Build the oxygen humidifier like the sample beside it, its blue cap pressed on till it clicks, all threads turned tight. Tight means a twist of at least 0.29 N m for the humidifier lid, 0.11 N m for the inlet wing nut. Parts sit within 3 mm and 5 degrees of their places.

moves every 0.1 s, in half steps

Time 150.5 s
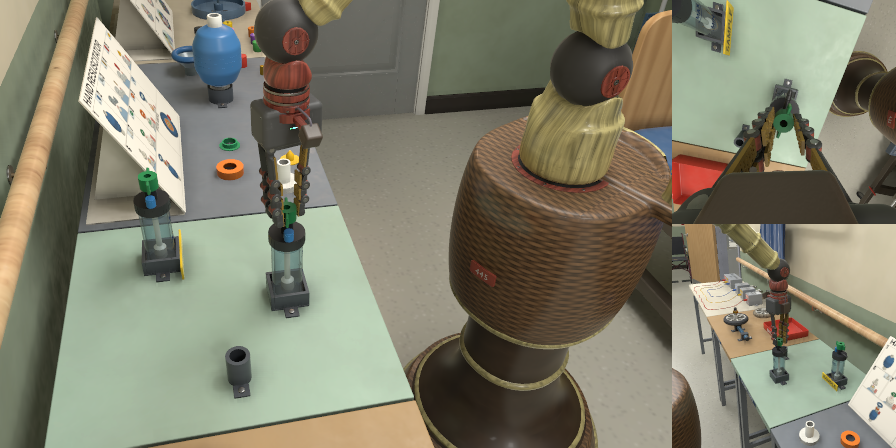C538 R485644445500600500591501541029e563510478

R503498501499614498500
R503496501499614498500
R503496501499614498500
R503496501500614500500
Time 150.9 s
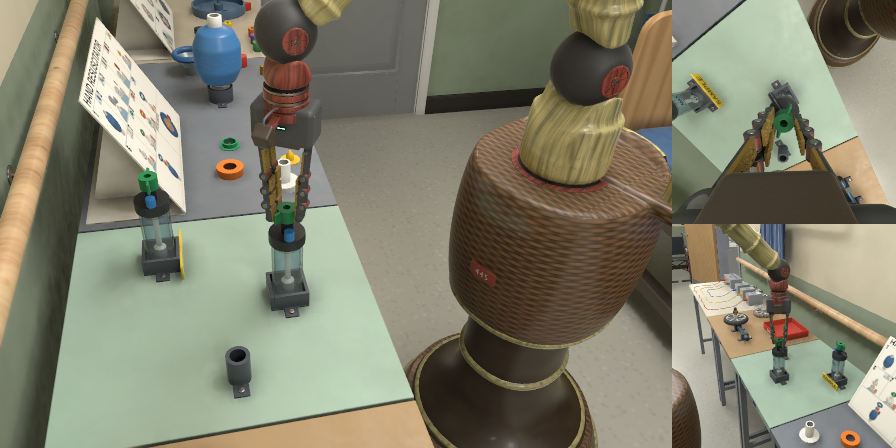C538 R485644445500600500594500465029e562510478

R503496501500616500500
R503496501499608498500
R502496499499570498500
R502496499500530500500
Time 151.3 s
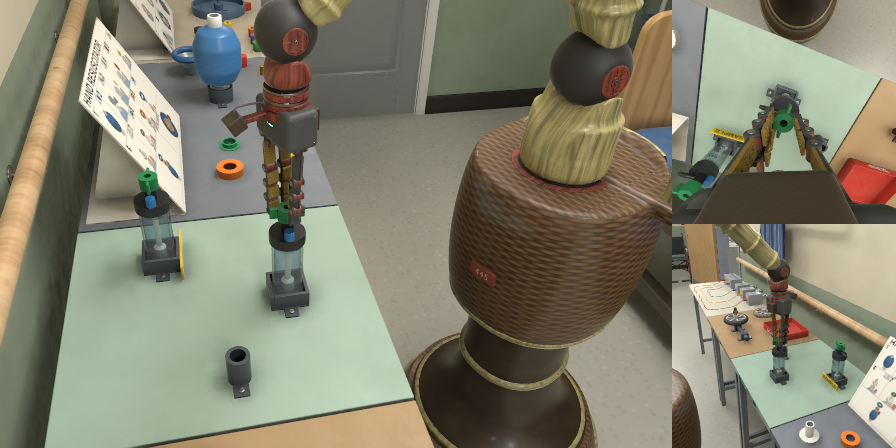C538 R485644445500600500557500418029e562510478

R502496499500506500500
R503496501
hold
R503496501500500500537
hold
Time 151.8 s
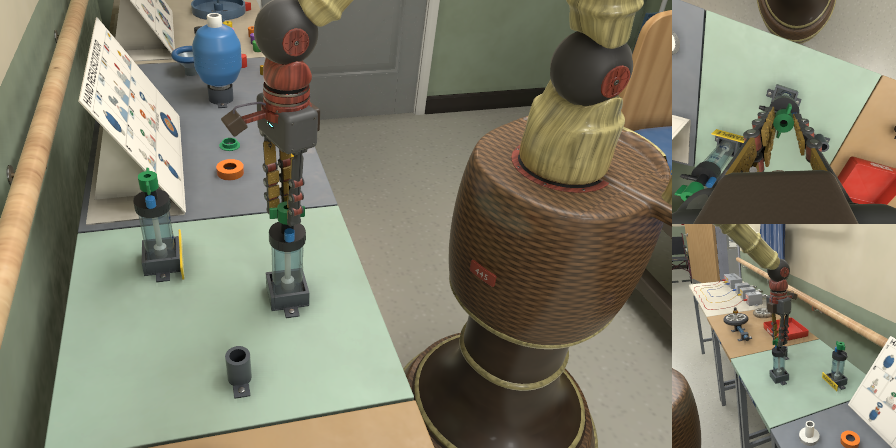C538 R485644445500600500556500417029e562510477

hold
hold
hold
hold
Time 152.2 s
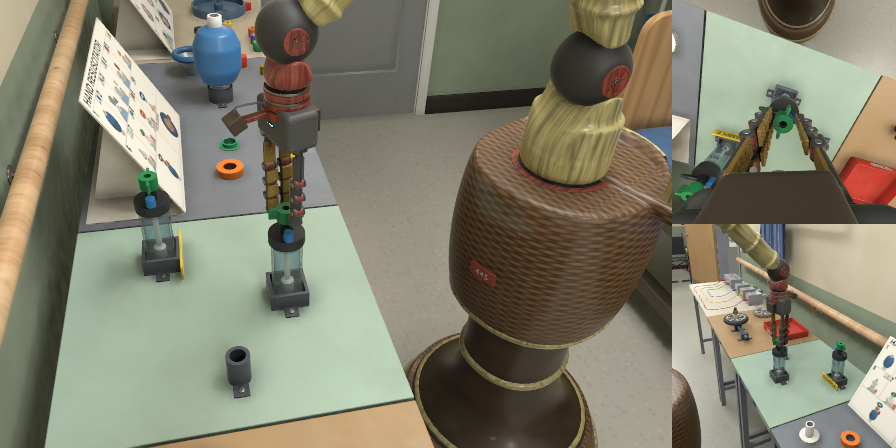C538 R485644445500600500556501417041e563510477

hold
hold
hold
hold
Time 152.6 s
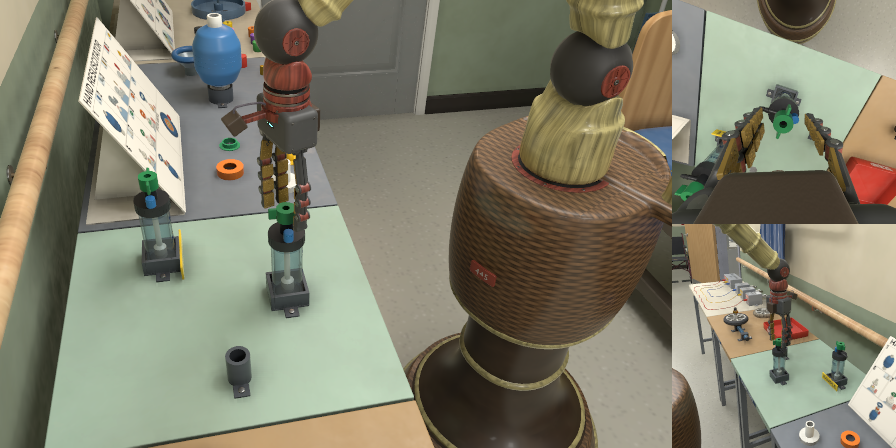C538 R485644445500600500556501417066e562510477

R503498501500474500500
R503498501500428500500
R501498502500392500500
R501496502500380500500
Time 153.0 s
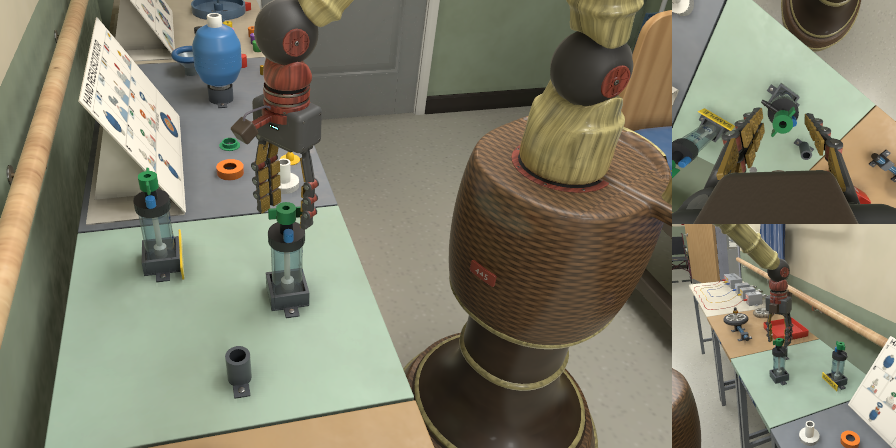C538 R485644445500600500584500446066e562510477

R501496502500378500500
R503496501500376500500
R503496501500376500500
R503496501500376500500
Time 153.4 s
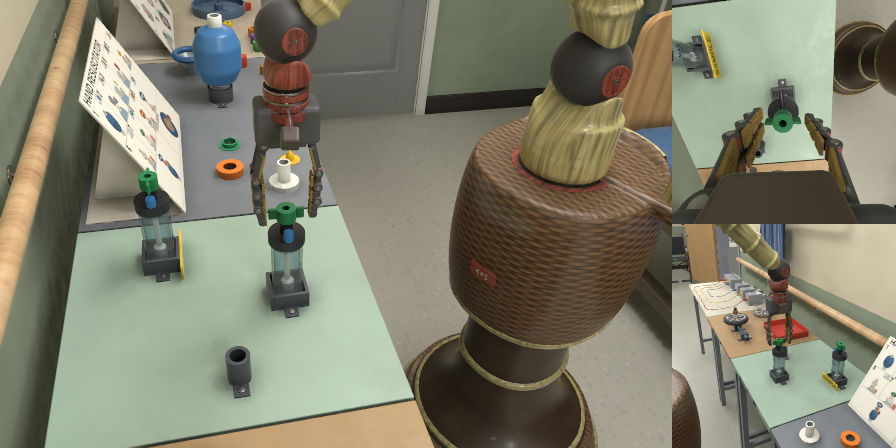C538 R485644445500600500596500528066e562510478

R503496501500378500500
R503498501501378502500
R502498499501376502500
R502498499500376500500
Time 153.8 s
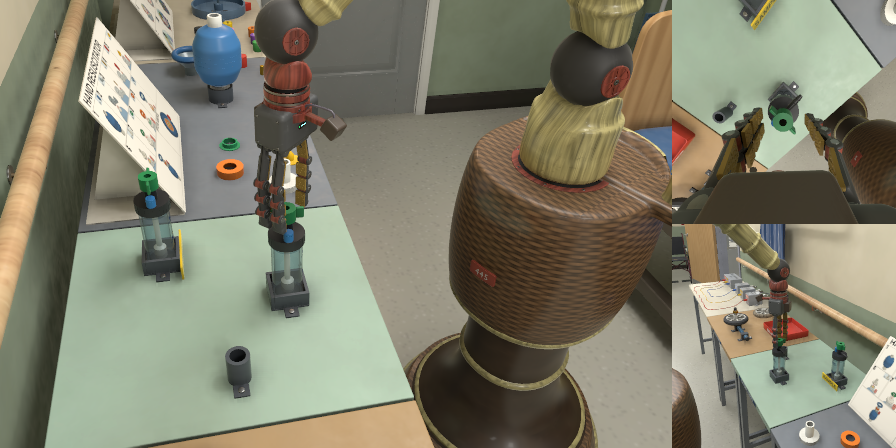C538 R485644445500600500542500591066e563510478

R500496500502378499500
R501496502502378499500
R501496502501376502500
R503498501500376500500
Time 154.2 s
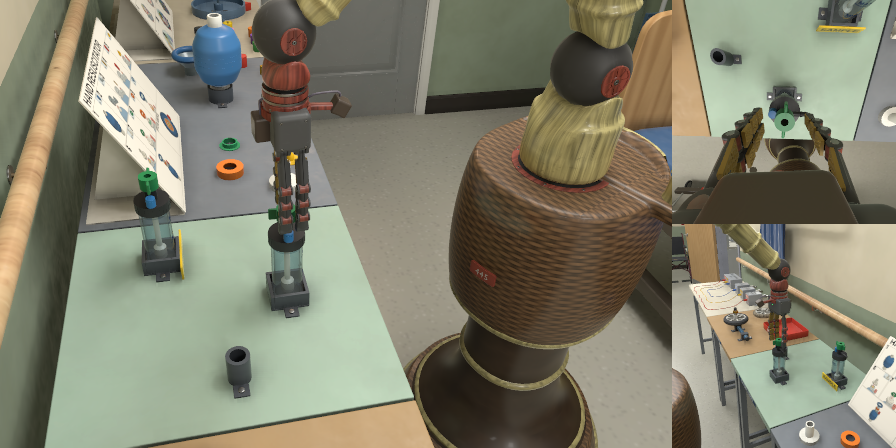C538 R485644445500600500459500591066e562510477

R503498501500378500500
R503498501500378500500
R501496502501378502500
R503496501501376502500
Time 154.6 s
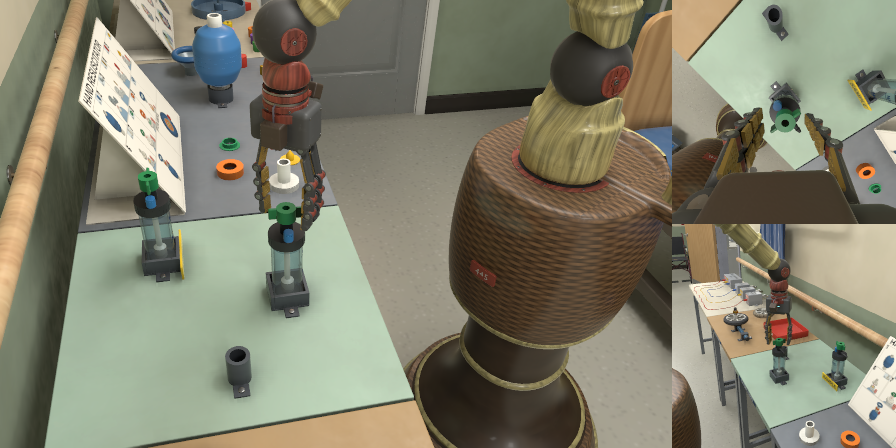C538 R485644445500600500404500529066e562510477

R503496501500376500500
R503498501500376500500
R501498502500378500500
R503496501501378502500
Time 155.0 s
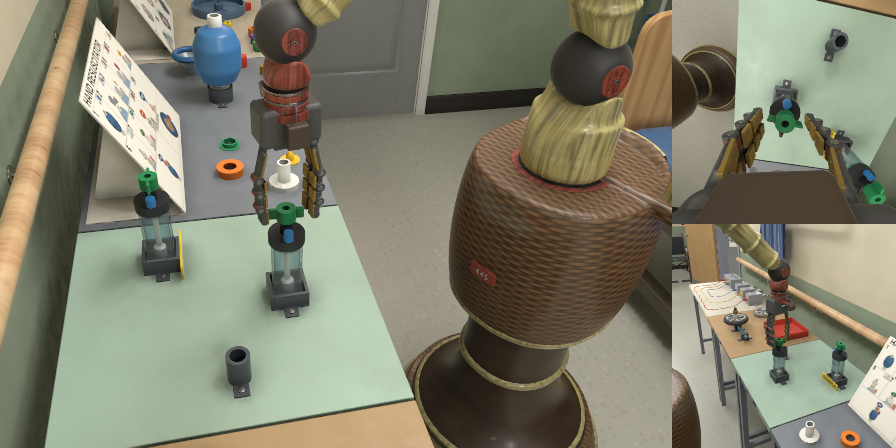C538 R485644445500600500410500456066e562510477

R503496501501378502500
R502496499501376502500
R500498500500402500500
R500496500500448500500
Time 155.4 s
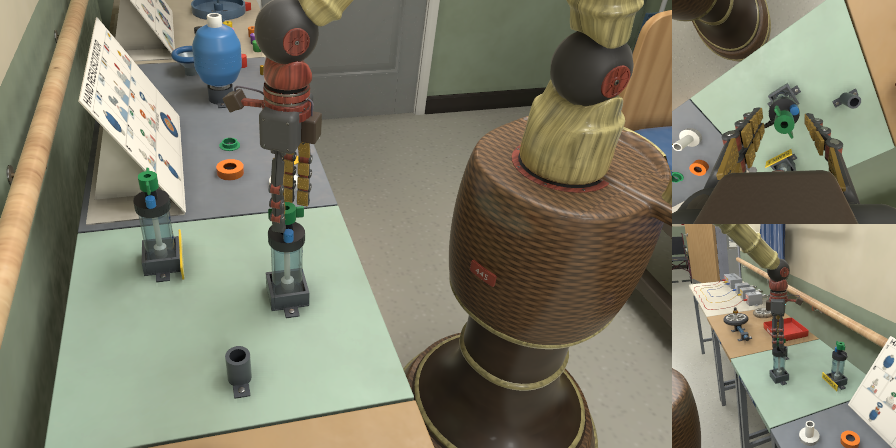C538 R485644445500600500473500404066e562510477

hold
hold
hold
R503498501500500500460
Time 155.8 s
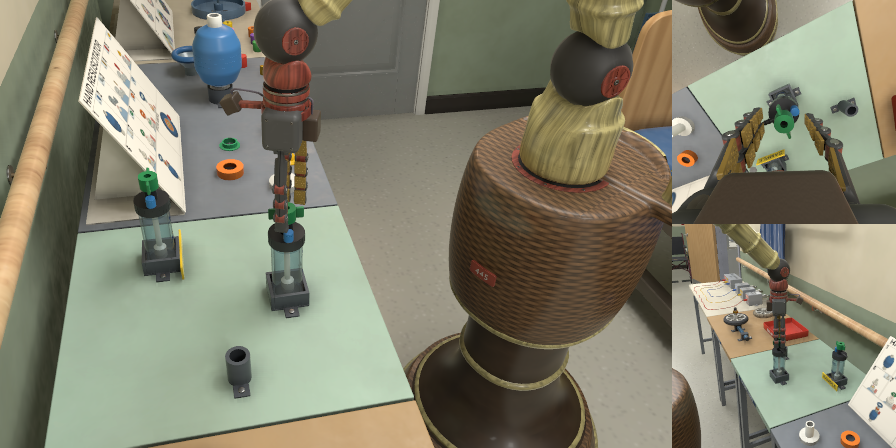C538 R485644445500600500486500401066e562510477

R503498501500500500460
R503498501500500500460
hold
R503496501500500500460
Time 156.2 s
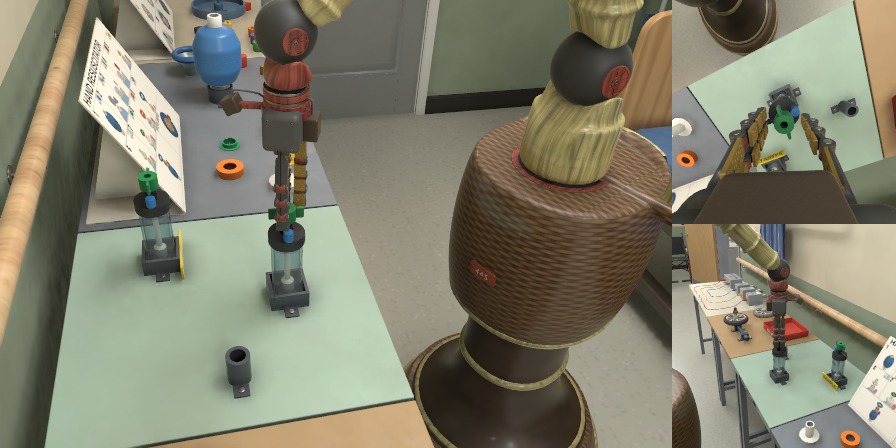C538 R485644445500600500486500401050e562510477

R501496502500500500460
R501496502500500500460
R501498502500500500463
R503498501
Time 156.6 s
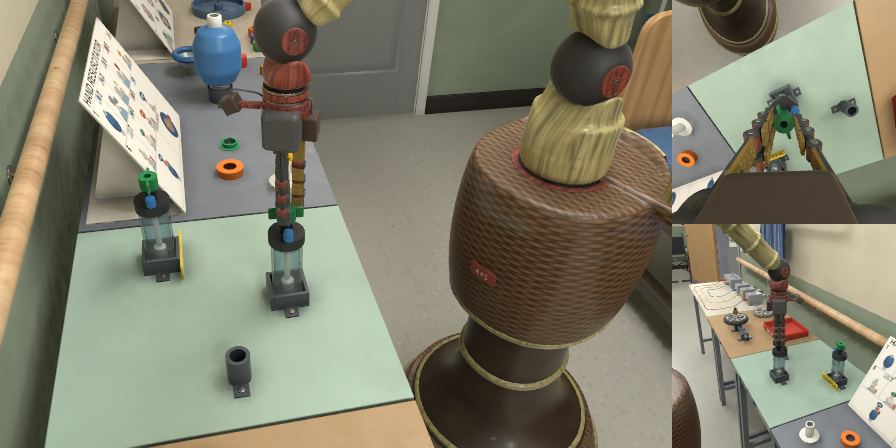C538 R485644445500600500486500401029e562510477

hold
R503498501500508500500
R503498501500544500500
R503498501500584500500
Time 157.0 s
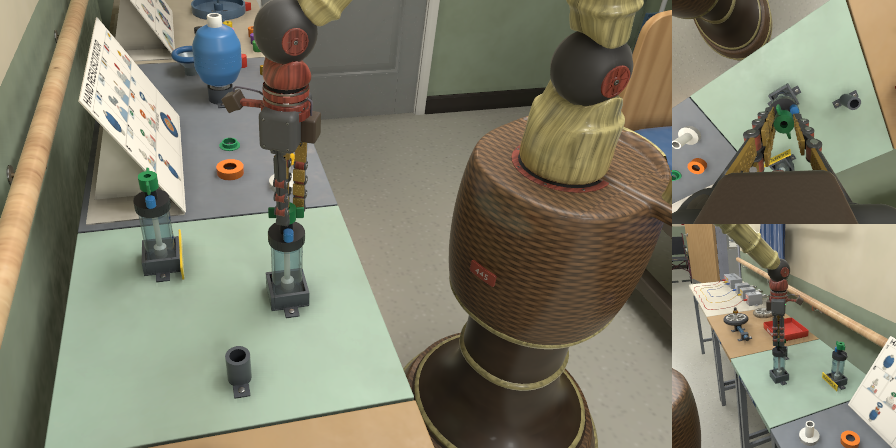C538 R485644445500600500468500405029e562510477

R503498501500608500500
R503498501500612500500
R503498501500614500500
R503498501500614500500
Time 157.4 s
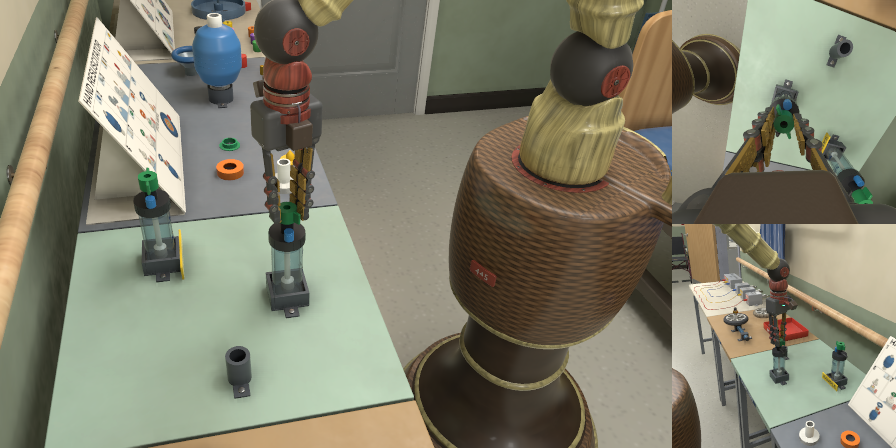C538 R485644445500600500411500455029e562510477

R503498501499614498500
R503498501497614499500
R501498502499614498500
R503498501499614498500
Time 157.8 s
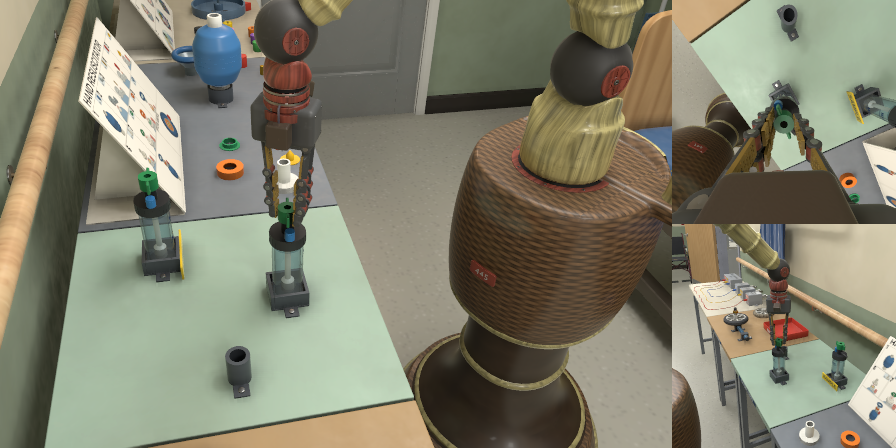C538 R485644445500600500405500532029e562510477

R503498501499614498500
R503498501500614500500
R503498501500614500500
R503498501497614499500
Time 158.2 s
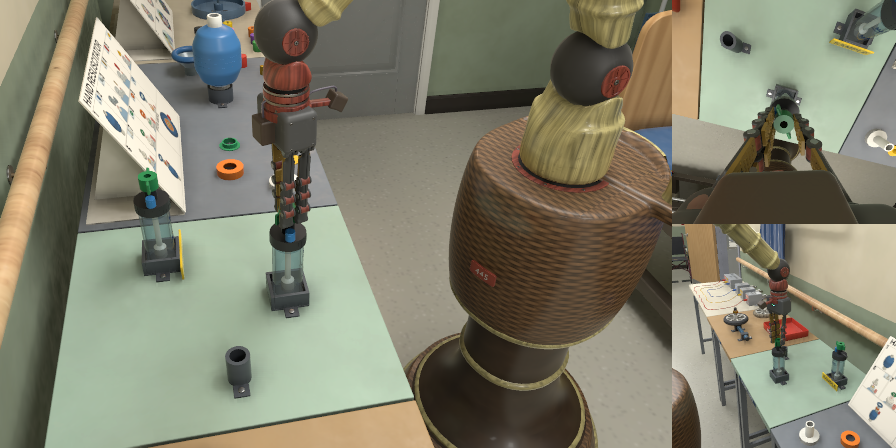C538 R485644445500600501456500590029e562510477

R503498501497614499500
R503498501498614501500
R502498499500614500500
R502498499500614500500
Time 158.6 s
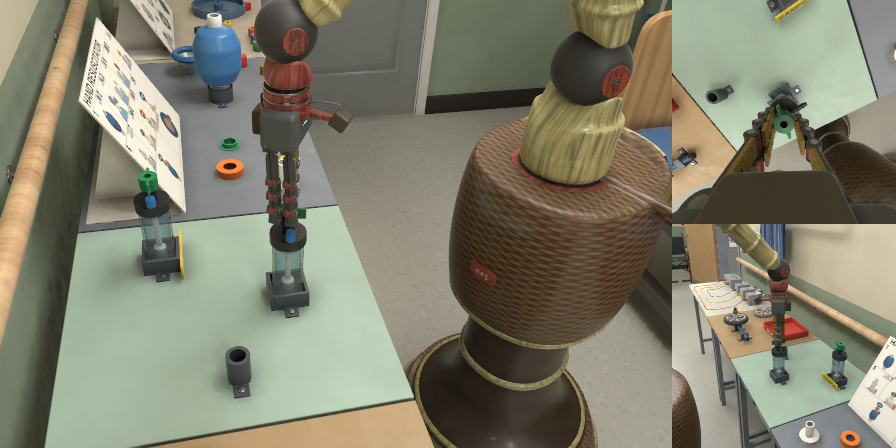C538 R485644445500600500533500595029e562510477

R501500502500614500500
R503500501498614501500
R503498501498614501500
R503498501498610501500
